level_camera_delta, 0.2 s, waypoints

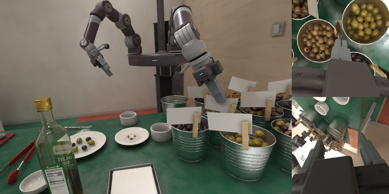R -222 106 920, 60 68 -42, -7 57 82, 72. L 232 171 498, 46 88 -13, -53 16 -83, 0. Camera 376, -2 29 96, 100 7 0

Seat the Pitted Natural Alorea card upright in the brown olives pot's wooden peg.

R500499501 L500500500500500500499
